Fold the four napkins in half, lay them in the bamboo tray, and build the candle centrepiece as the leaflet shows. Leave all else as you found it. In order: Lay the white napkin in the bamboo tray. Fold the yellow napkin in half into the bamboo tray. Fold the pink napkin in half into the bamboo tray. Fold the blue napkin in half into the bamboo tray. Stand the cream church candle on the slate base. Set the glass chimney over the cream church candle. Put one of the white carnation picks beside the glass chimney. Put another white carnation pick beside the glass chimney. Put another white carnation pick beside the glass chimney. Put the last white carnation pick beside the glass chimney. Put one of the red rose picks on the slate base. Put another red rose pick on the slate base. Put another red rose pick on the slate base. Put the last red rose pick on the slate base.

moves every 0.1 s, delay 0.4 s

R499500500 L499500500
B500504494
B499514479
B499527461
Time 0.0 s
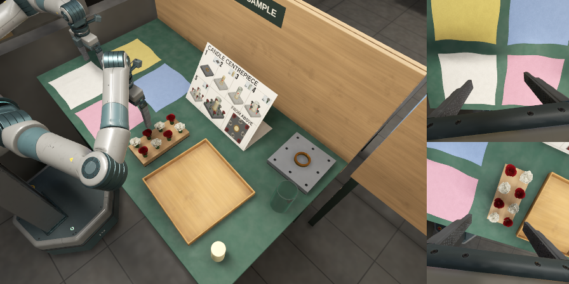C557 R427716420500600500579500439128e426672339 L367727505500600501579501439128e297676550

L496500500 B499536449
B499537447
B499531456
B499519472
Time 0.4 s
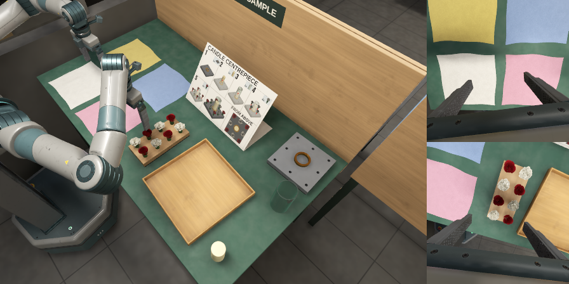C557 R423716415499600500576501435128e417671333 L368727502499600501576501435128e301676552

hold
hold
hold
hold
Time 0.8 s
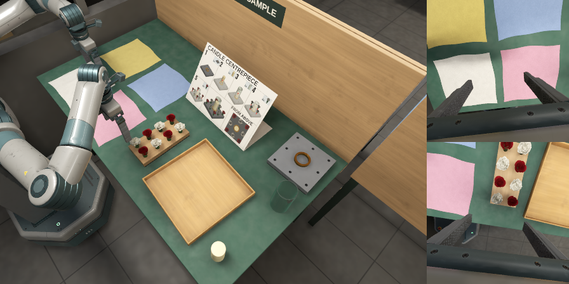C557 R412715405500600500567500426128e399671325 L367727498500600501567501426128e307676555

hold
hold
hold
hold
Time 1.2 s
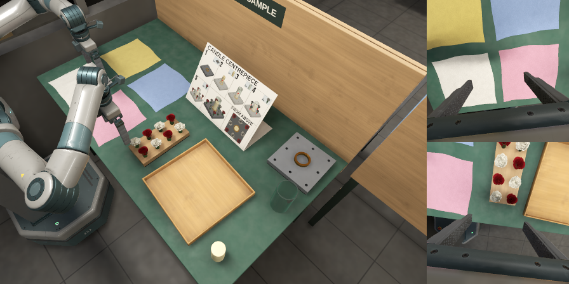C557 R412716403500600500567500425128e396672323 L368727497499600501567501425128e308676555

R494501504 L498501503e497496502
R488501508500500500496e504498506 L496501506500500500496e494493504
R480502515 L494502511
R473502521500500500491 L493502514500500500495
R466504527 L492503518
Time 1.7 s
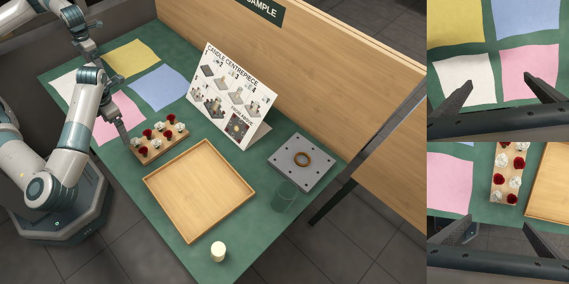C557 R412716404500600500567500425128e396672324 L368727498500600501567501425128e308676555

R460505531500499500496 L491504521500500499496
R456507534e509468528 L490506523
R455508536500499500495 L490507522500499500495
R455508536 L490508522
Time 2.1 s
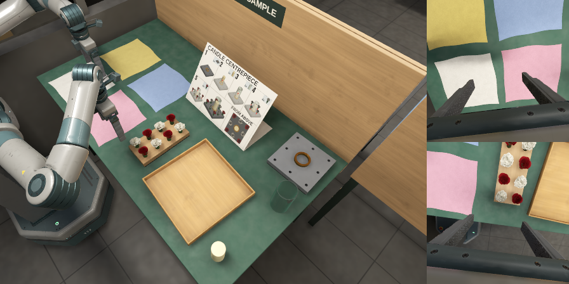C557 R407716408500600500567500425119e397670326 L367727500499600501567501425119e306675557

R456509536501500501495 L490508521500499500495
R457509536501500501500e508465546 L490509520
R457510537501499501496e506464551 L490509519500500500496
R457510537e505464556 L490510518500500500500
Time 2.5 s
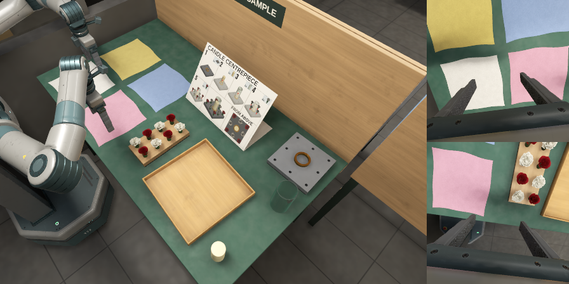C557 R391719420501600499567499426110e401656339 L364729509500600501567501426110e299677563

R457511537501499500496e503467560 L491510518500500500496
R459511538e502470564 L491511517
R459511538501500500495e499473567 L491512516500500500495
R460511539e496476569 L491512515
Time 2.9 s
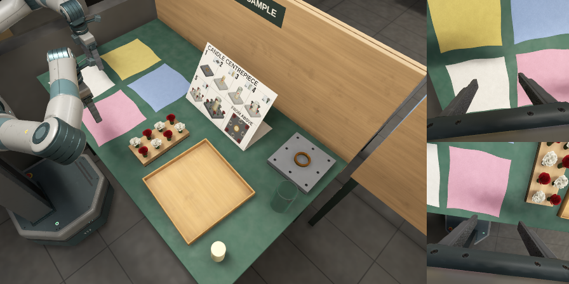C557 R377722432500600499568499426101e404644356 L361732515500600500567500426101e294680567

R460512540501499501496e493478570 L492512514500499500496
R459512541e489481573 L492512513
R458512542501500501495e485484574 L492513511500499499495
R457513544e481487576 L492513511
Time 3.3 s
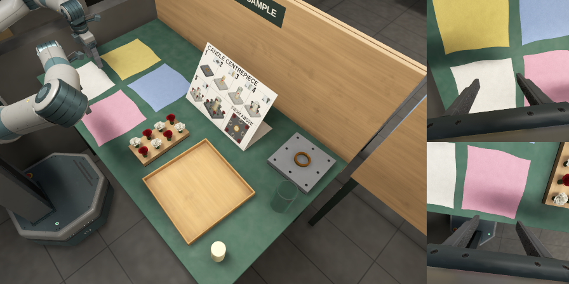C557 R363725445501600499568499427092e404634378 L358736521500600500567500426092e289682571

R457514545501500500495e477491576 L492513510500500500495
R457514546e474494574 L492513509500500500500
R457515545501500501496e472498571 L492514508500500500496
R458516544e471502567 L492514508
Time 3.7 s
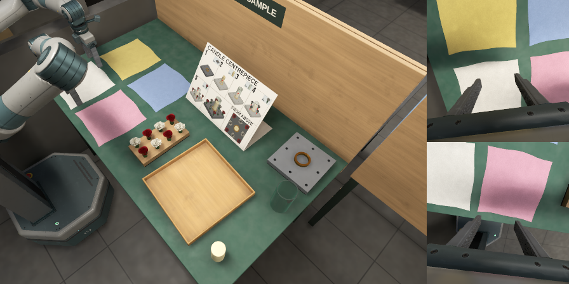C557 R350729459501600499568499427083e399627404 L355740526500600500568500427083e285685573

R458517543501500501496e470505563 L493515507500500500496
R461519540e470509558 L493516506
R464520538501500500495e471511553 L494518505500500500495
R468522534e473514548 L493519504
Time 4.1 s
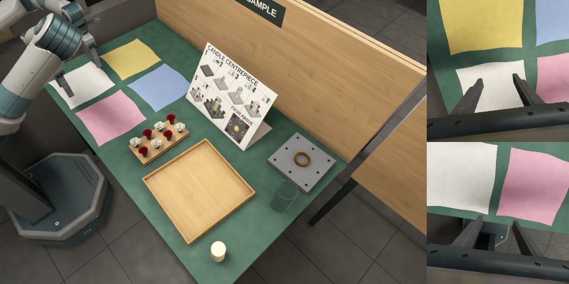C557 R337733472501600499568499427074e391625423 L353744529500600500568500427074e283687575

R471524530501500500496e475515543 L494520504500500500496
R476529525e479518539 L494521504
R480533520501500500496e481520535 L494521503500500500496
R485537515e485522531 L494520501
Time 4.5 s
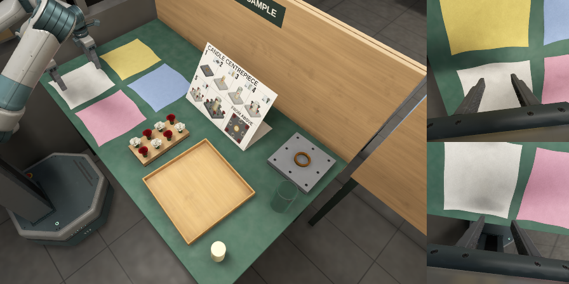C557 R322740488500600499568499427065e378628448 L351750531500600500568500427065e279691577

R489538511e488522527 L495518501
R493533507e491520521 L497513500
R496526504e493516516 L497510500
R498516502e497509509 L498506499
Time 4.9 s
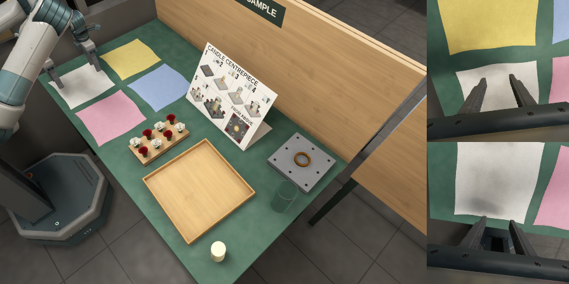C557 R315749496501600500568499427057e373633458 L349756533500600499568500427057e277694578

Re499504504
hold
hold
hold
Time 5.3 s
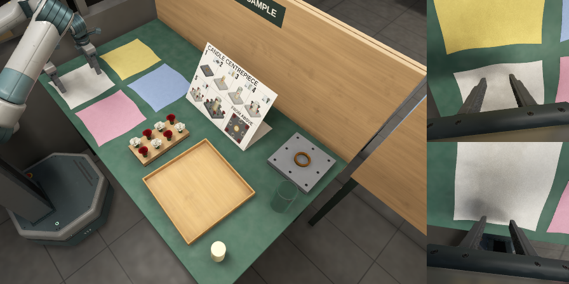C557 R312761499501600500568500427057e368641467 L348761533500600499568500427057e276698578

hold
hold
R499501498 L500500498
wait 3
R500505499 L500505499
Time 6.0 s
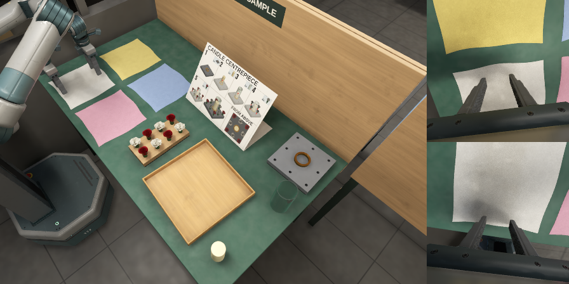C557 R312762500500600500568500427057e368641467 L347762533500600499568500427057e275698578

R500509499 L500510499501500500500
R499513499499501501500 L500514498
R499513500 L500514498501501500500
L500510498
hold
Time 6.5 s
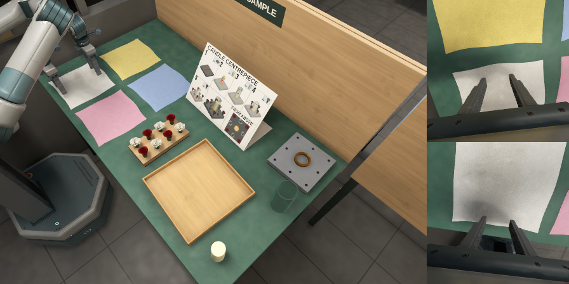C557 R312762499501600500568500427057e368641468 L348762533500600499568500427057e276698578

R500502499
hold
hold
hold
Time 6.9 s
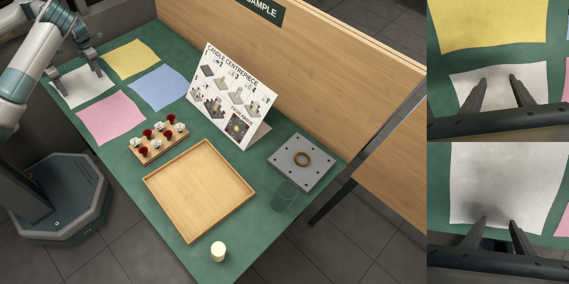C557 R311766500500600499568500426057e369644469 L348766533500600500567500426057e276700578

hold
R499502499 L500502499
R499503499 L500503499
R500504499 L500504499
R500504499 L500504499
R500504499 L500504499
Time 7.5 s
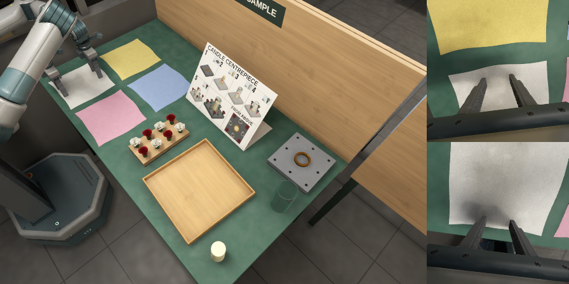C557 R312766500500600499567500426057e369644469 L348767533500600500567500426057e276701578

L499504499
R499503499 L499504499
R499503499501500500493 L499504499500500499493
hold
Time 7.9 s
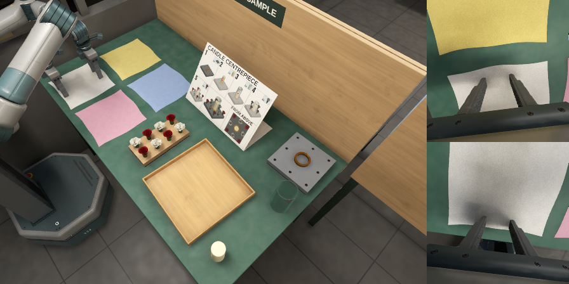C557 R312767500500600499567500426057e369645470 L348768533500600500567500426057e276701578

L500504499500500500500
R500502499500500500490 L500504499
hold
R500503500 L500503499
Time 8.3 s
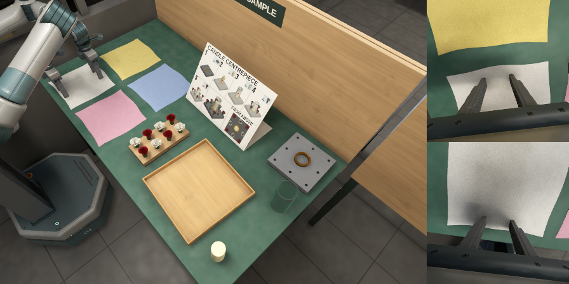C557 R311768499500600500567500426057e368645470 L348768533500600501567500426050e276702578

R500503500500500500503
hold
R500503500500500500496 L500503499500500500492
L500504499
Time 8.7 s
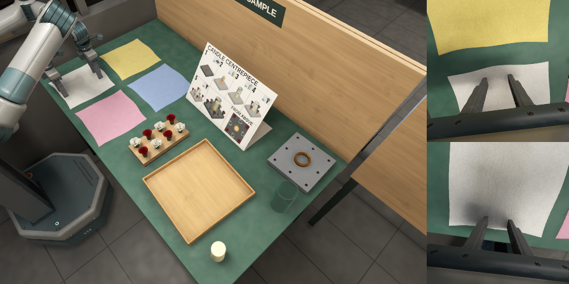C557 R311768499500600500567500426048e368645470 L348768533500600501567500426050e276702578

hold
R500502499
R500502499500500500493 L500503499500500500495
R500503499
hold
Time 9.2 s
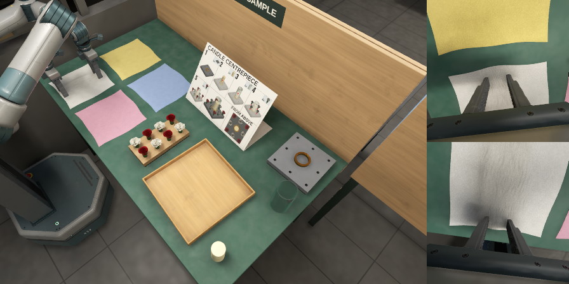C557 R311768500500600500567500426045e369646470 L348768533500600501567500426043e276702578

hold
R500503499500500500494 L499503500500500500493
hold
L499504499
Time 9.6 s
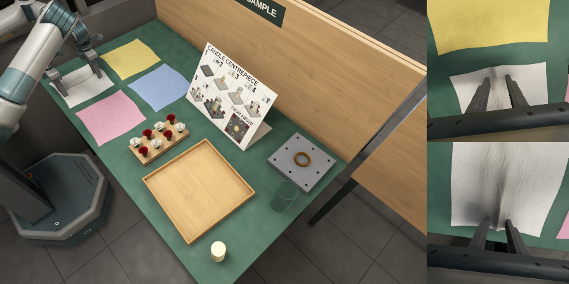C557 R311768499499600500568500426038e369646470 L348768532500600501567500426038e276702577

hold
R500502499500500500494 L500504499500500500494
hold
R500503499 L500503499
hold
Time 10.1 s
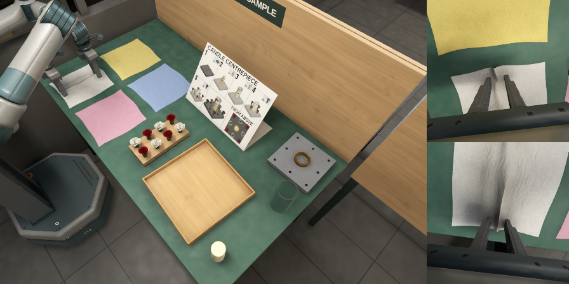C557 R311768499499600500567500426033e369646470 L348768533500600501567500426032e276702578

R500503499500500500493 L500503499500500500494
L500504499
hold
hold
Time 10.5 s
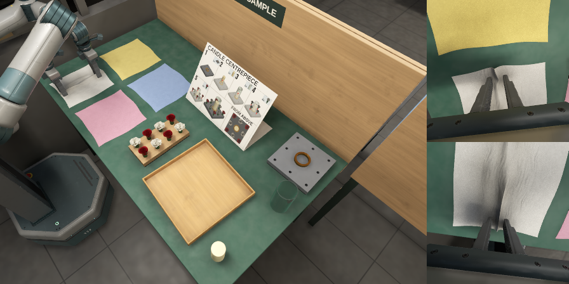C557 R311768499499600500568500426028e369646470 L348768533500600501567501426027e276702578

R499503499500500500494 L500503499500500499493
hold
hold
L500504499
R500502499500500500494 L500504499500500500495
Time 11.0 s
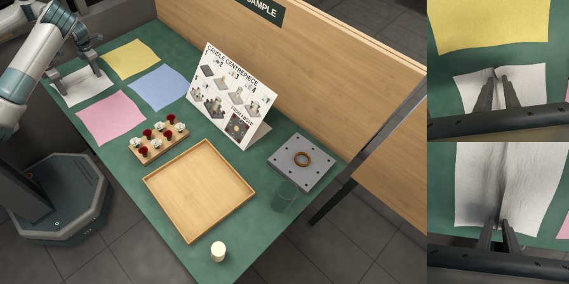C557 R312768499500600500568500426016e369646470 L348768533500600501567501426015e276702578

hold
R500503499
L500503499
R500503499500500500497 L500503499500500500496
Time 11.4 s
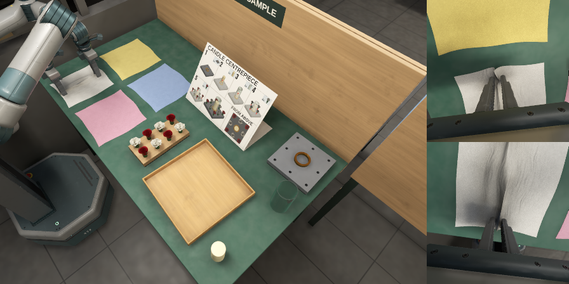C557 R311768499500600500567500426010e369646470 L348768533500600501567500426011e276702578

hold
R500503499500500500503 L500504499
hold
R500503499500500500495
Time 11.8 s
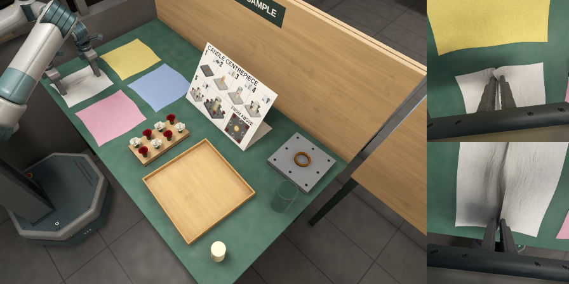C557 R311768499500600500568500426005e369646470 L348768532500600501567500426005e276702578

hold
hold
L500503499
hold
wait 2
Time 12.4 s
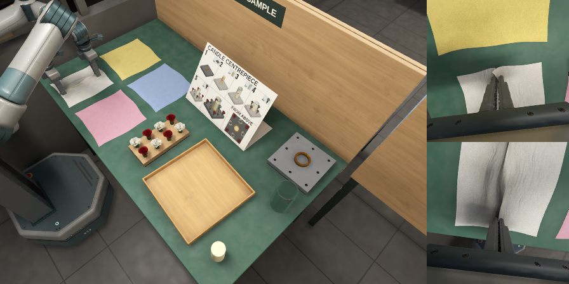C557 R312768499500600500568500426002e369646470 L348768532500600501567500426005e276702578

L500504499
hold
hold
hold
hold
L500503499
hold
hold
L500504499
hold
hold
L500503499
hold
hold
L500504499
hold
hold
hold
L500503499
hold
hold
L500504499
hold
hold
hold
L500503499
hold
hold
L500504499
hold
hold
hold
L500503499
hold
hold
L500504499
hold
hold
L500503499
hold
hold
L500504499
hold
hold
hold
L500503499
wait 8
L500504500500499500497
hold
hold
hold
hold
R499499499 L500499499
R499494500 L500494499
R499487500 L500487499
R499480499 L499479499
R499474499 L499472500
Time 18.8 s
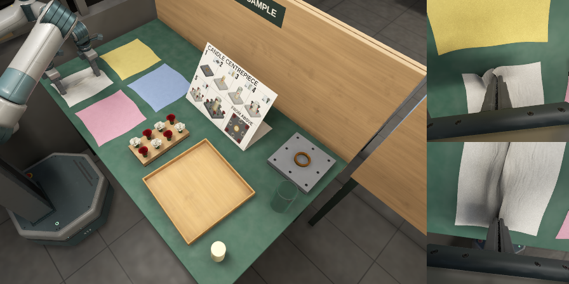C557 R312768499500600500568500426002e369646470 L348768533500600501567500426002e276702577

R499470499 L499468500500501500500
R500468499 L500466500
R500468499e502481485 L500466499
R500469499e501482485 L500468499
